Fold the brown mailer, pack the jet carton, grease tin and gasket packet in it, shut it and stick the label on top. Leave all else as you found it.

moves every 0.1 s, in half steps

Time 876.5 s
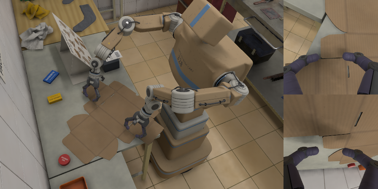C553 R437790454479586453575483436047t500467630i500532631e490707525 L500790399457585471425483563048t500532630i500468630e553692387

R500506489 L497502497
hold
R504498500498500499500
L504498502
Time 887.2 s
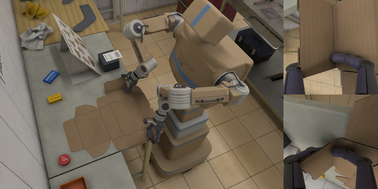C553 R484795485446583513538537416009t500483629i500508626e501696502 L527795391474584452462537585010t500510627i500484629e551695393

Li500513493
Rt500507496i500496499 Lt500498499i500510495
R503502497496500498500t500503499i500498500 L501500503504500502500t500499500i500503499
R502500501491502496500t500499500i500501500 L502498501507500503500t500501500i500499500
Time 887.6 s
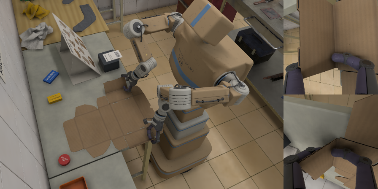C553 R484795485448584511539535415010t500482630i500508626e501696503 L527795391474585454462535586010t500510627i500484629e551695393

R501500503489502495500t500497500i500503500 L503498497509500504500t500503500i500498500
R500498504489500495500t500500499i500501500 L504498495511498505500t500501500i500500499
R499496506489500495500t500499499i500503500 L505496494513498506500t500503500i500499499
R499496508488502492500t500496500i500507501 L505494494514500504500t500508501i500495500
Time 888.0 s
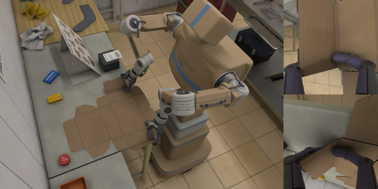C553 R484795486451587505540527412014t500480629i500511626e497694510 L527795390471587460460527588015t500512627i500481629e554694385

R498494510486502492500t500493501i500512503 L506494492515500505500t500512502i500493500
R498494510484500491500i500513504 L505494494517500506500t500513504i500492501e532504438
R498496510481500489500t500494501i500515504e472514586 L506494492521500507500t500510502i500492501e543518423
R497496512479500488500t500495500i500509502e470528605 L509496489523500508500i500491501e557522416
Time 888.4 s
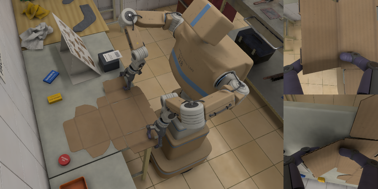C553 R483795488459591493541511409038t500471631i500526630e492694524 L528795389467591474459511591040t500528630i500472630e561694372

R495494515473500486500t500496500i500504501 L510496487526500510500t500502500i500495501e577524405
R494492517470500484500i500502500 L509492484530500511500t500502500i500497500e592522408
R495490522470500484500t500500499 L511490481534500513500i500501500e606516414
R492488523468500483500t500499499i500503500 L512490479536500512500t500503500i500500499e618524422
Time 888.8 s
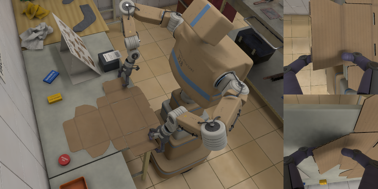C553 R481794492470591473541487410044t500469630i500529630e490699551 L529794385460591495459486590046t500530630i500468631e580698353

R492484523466498483500t500499500 L512484477534500511500i500500499e616528438
R489476524470498484500 L512476477532500512500i500499500e610522455
R490458522482500492500 L511456481520502509500i500500501e579498476
R495442515 L508442486
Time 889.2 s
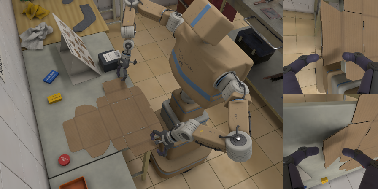C553 R480789495478588457539468414047t500468630i500531630e497702575 L531788382454588512461468586048t500532630i500468630e603701343

R499444508504500502500 L504446491495500498500
R500460504510500502500 L502460496489500495500
R499478502508500501500 L501478498
R502492501504500502500
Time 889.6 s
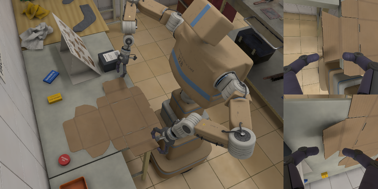C553 R479780496476589461539472412047t500468630i500531630e498696575 L531780380455589508461472588048t500532630i500468631e603696343

hold
hold
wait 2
L501498503
hold
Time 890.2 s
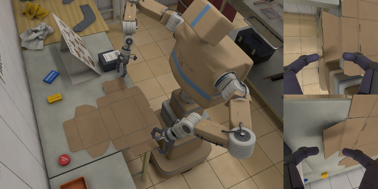C553 R479780497476589461539472412047t500468630i500531630e498696574 L532780380455589508461472588048t500532630i500468631e603696343

hold
hold
R505496494501494503500t500496505i500506507 L498496505502496496500
R511494485502488505500t500496506 L490494513504492495500
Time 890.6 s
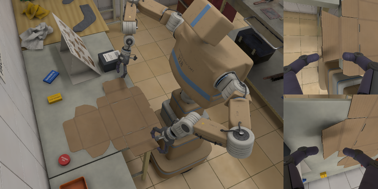C553 R480780495476589461542473413053t500465633i500535634e498696574 L531779381456590508459472587048t500532630i500468631e601695344

R516492474505482509500i500504505 L480492520508486493500
R522490466507476510500 L475490526512480488500
R524488460508472512500 L469488530514478484500
R525488459507470514500 L467488534514478484500
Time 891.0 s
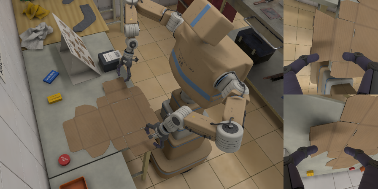C553 R484778488476589461560482422056t500464636i500537637e495693565 L525778387464593510444470577048t500532630i500468631e591692348

R528488458509468515500t500499500e487478446 L467488534514476484500
R528488458509468515500e489476440 L465488535515476485500
R528488458507468514500 L466488533515476485500
R529488456507468514500 L467488534515476485500
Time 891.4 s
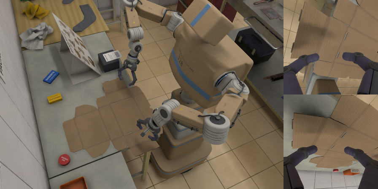C553 R489776478476589461579494438057t500463636i500537637e492689553 L517776394473595515427470561048t500532630i500468631e580690355

R528488458508470512500 L467488534515476485500
R526488457508470512500 L466486533514476484500
R530492458507468514500 L466488533514476484500
R532496462506468516500 L467492534515476487500
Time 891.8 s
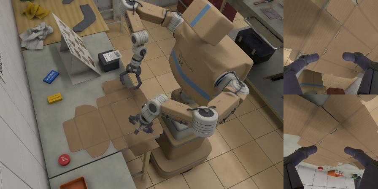C553 R495774468476589460591506459057t500463636i500537637e492686541 L509774402482596522414474543048t500532630i500468631e570690362

R534502467504468515500 L467496534515476487500
R537506471500468515500e502506461 L467500534515474487500
R537510475498468514500e501510468 L468508532513472490500
R538514478498468514500 L468514532513472490500
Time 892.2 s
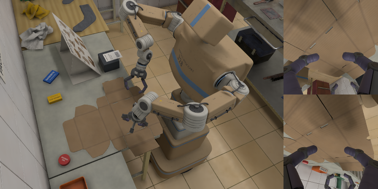C553 R503777462476586455597518482057t500463636i500537637e493686531 L502775409486595529405479522048t500532630i500468631e563694369

R541516477498468514500 L469518530510472492500
R541514477498468514500 L470520528510470492500
R540514479497468516500 L470520528512470492500
R539514480497470516500 L469520530511472494500
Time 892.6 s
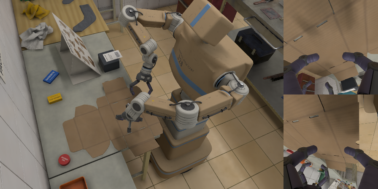C553 R511781457478583448596529505057t500463636i500537637e493691524 L494780415486593534401485499048t500532630i500468631e557700376

R539514487498470514500 L471522531510472493500
R538516493498468514500 L471522531510470492500
R535516500498468514500 L471522531510470492500
R532516506500468515500e492532507 L472522529510470493500
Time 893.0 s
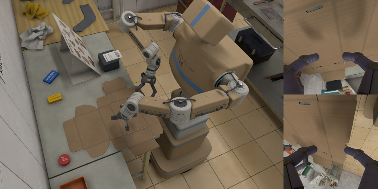C553 R518784455481580443589538525057t500463636i500537637e492697521 L488785421484591538403492479048t500532630i500468631e552707385

R531516509500470515500e493530510 L472520527510472493500
R531514509498472514500 L476518524510476493500
R525508509498478510500 L483512519508482497500
R516504507499486506500 L490506513505488498500
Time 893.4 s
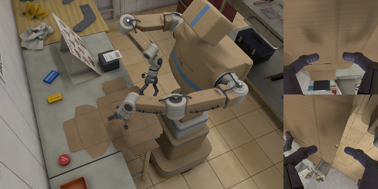C553 R524787457486578439577547542057t500463636i500537637e491703522 L481790427482589541408499460048t500532630i500468631e549712393

R510502502
L504498502500498500500
hold
hold
hold
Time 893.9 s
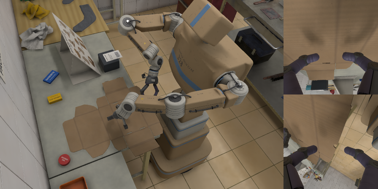C553 R525788457486578439576548544057t500463636i500537637e491705523 L481790427481589541409500459048t500532630i500468631e549713395

hold
R505496498 L507498499
hold
hold
L506496501
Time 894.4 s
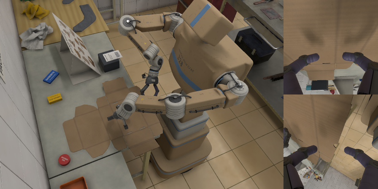C553 R525788457486578439576548544057t500463636i500537637e491705523 L481790427481589541409500459048t500532630i500468631e549713394

hold
R503498499 L506498501
R502508496 L506510501
R500520491 L506522501
R497530488 L506528501
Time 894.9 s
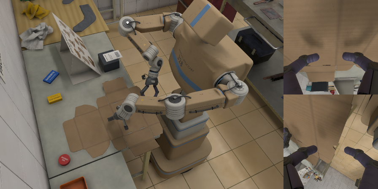C553 R525790456486578439576548544057t500463636i500537637e491708523 L481792427481589541409500459048t500532630i500468631e549714395

R493534486 L504528500
R489526484 L506524501
R484514482 L505516502
R480504482 L506510501
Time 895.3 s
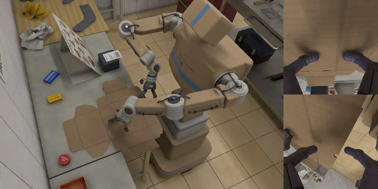C553 R522797452486578439576548544057t500463636i500537637e490715526 L481797427481589542409500459048t500532629i500468630e549717396

R479498484 L506510501i500500501
R483494488501504498500
R490492493503506497500 Li500500502
R495494496506508496500
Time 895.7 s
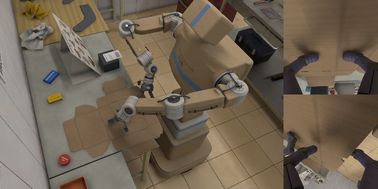C553 R518796450485578440577547543057t500463636i500537637e490714525 L481797427481589542409500459048t500532629i500468629e549717397

R498494499506508496500 Lt500501502
R500494500505504498500 Li500500503
R502496501503502497500
R502498501502502495500i500499500
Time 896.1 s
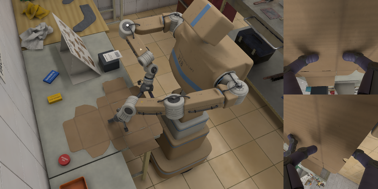C553 R517796450485581444580543541058t500463636i500538637e491712523 L481797427481589542409500459048t500532629i500468629e549717397

R500496500503500493500 Lt500501502i500500503
R499496497505500489500
R499498497508500488500e500486500 Lt500501503i500500504
R500496500508500488500i500498500
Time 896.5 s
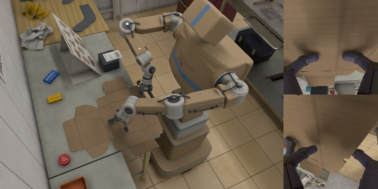C553 R517796449490584446583537542058t500463636i500538637e491710523 L481797427481589541409500459048t500532629i500468630e549717397

R500496500507500485500
R498496499507500484500
R499496497507500484500
R498496499507500484500i500497499 Lt500502502
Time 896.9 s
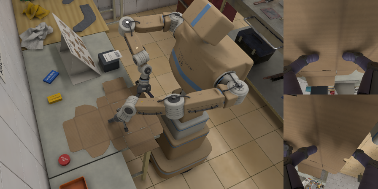C553 R517796449501587451587523544058t500463636i500538638e490709525 L481797427481589542409500459047t500532630i500468630e549717397

R498496499507500484500
R498496499507500484500
R498494499506500483500
R498494499506500483500i500496499 Lt500502501i500499503
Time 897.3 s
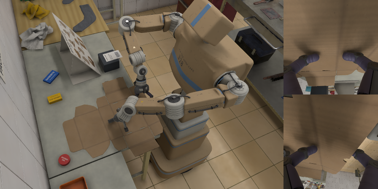C553 R517796449512589456589510545058t500463636i500538637e490708526 L481797427481589542409500459047t500532630i500469630e549717397

R498496499507500484500
R498496499507500484500t500499501
R500496500506500481500 Lt500501502i500498503
R500498500506500481500i500495499
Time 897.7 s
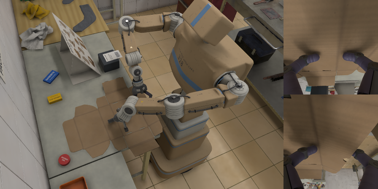C553 R516795449523589460589497545058t500463636i500538637e490709526 L481797427481589542409500459047t500533630i500469630e549717397

R500498500506500481500
R500500500506500483500t500499502 Lt500500502
R500498500506500483500 Li500497503
R498492499504500486500
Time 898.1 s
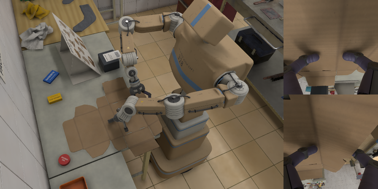C553 R516794449533586462588486544058t500463636i500538638e490710526 L481797427481589541409500459047t500532630i500469630e549717397

R497488497t500498502 Lt500500502
R495484496502500496500i500495498
R494482495t500501497i500497499
R490482493499500502500t500504498i500495499 Lt500500501
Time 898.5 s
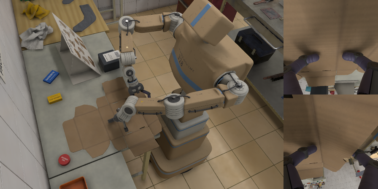C553 R515792448536586463588482544058t500462637i500538637e490709526 L481797427481589542409500459047t500532631i500469630e549717397

R491482491500498504500t500509498i500487498
R491482491500500504500t500512497i500480495
R489482491499500506500t500508498i500483496 Li500496504
R486482492499500508500t500505498i500486496
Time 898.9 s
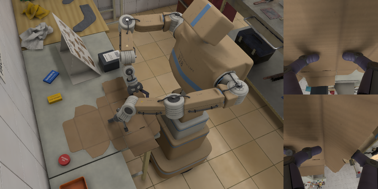C553 R513788447533587462588486545038t500474634i500529636e490706525 L481797427481589542409500459047t500532631i500469630e549717397

R484484491498500510500i500488496e501478494
R483484490497500512500t500502498i500488494
R482484492497500512500 Lt500499501i500495504
R478484490497500512500t500500499i500494496
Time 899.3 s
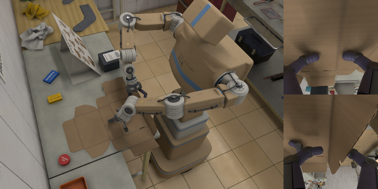C553 R509785445526588461589494545030t500476632i500524634e491702524 L481797427481589542409500459047t500532631i500469630e549717397

R478486490497500512500t500496499i500501497
R476490489498500510500t500494498i500505497
R474494489496500509500t500497499i500502497 Li500495504
R474498489497500507500i500498496
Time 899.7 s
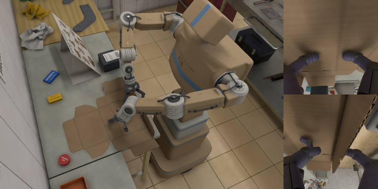C553 R505784443521589459589500545042t500472630i500531633e491700523 L481797427481589542409500459047t500532631i500468630e549717397

R474500489499500506500 Li500495504
R473504488499500506500i500493497
R474508489498502505500i500492497
R478512490498502505500i500491497
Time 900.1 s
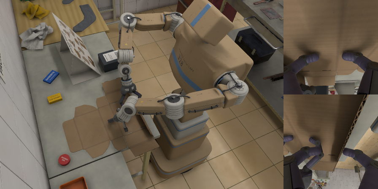C553 R499785440517589458589504545043t500472630i500532631e491701522 L481797427481589542409500459047t500531631i500468631e549717397

R478514490i500491497
R482512492500500504500i500490498
R486510496i500491498
R492508499i500492498 Li500494503
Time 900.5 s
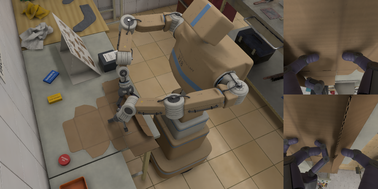C553 R495787439516589457589506545040t500472630i500529630e492703520 L481797427481589542409500459047t500531631i500468631e549717397

hold
Ri500491499
hold
hold
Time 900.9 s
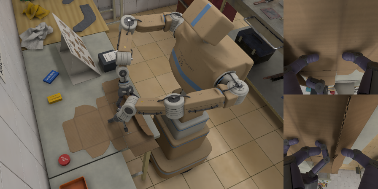C553 R495787439516589457589506545040t500472630i500529630e492703520 L481797427481589542409500459047t500531631i500468631e549717397

Ri500490499
Ri500495500
Rt500503499i500494499
R500502500t500503498
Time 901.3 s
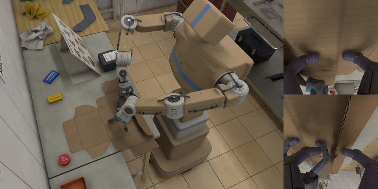C553 R495787439516589457589506545039t500474630i500529630e492703519 L481797427481589542409500459047t500531631i500468631e549717397

R504500502
R507496503i500494499
R511494505
R514492508500500500500t500501501i500495499 Lt500501502
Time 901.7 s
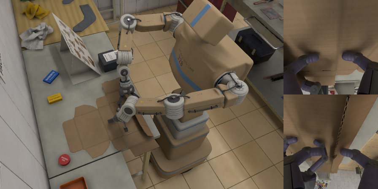C553 R497786439515589457589506545034t500475629i500526630e492702520 L481797427481589542409500459047t500531630i500468630e549717397

R519490511t500501500
R523490512501500498500t500502500i500496499
R524492511t500502500i500496499
R524492511t500502500
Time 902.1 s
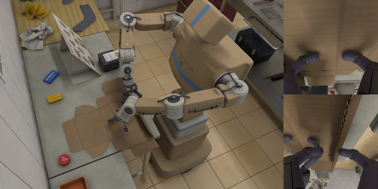C553 R501785441516589457589505545030t500477629i500524629e491701523 L481797427481589541409500459047t500531631i500468630e549717397

R524494511501498498500t500502500i500497500
R522496510t500502500i500497500
R523498508501500498500t500503499i500496499
R520498509t500503499i500495499
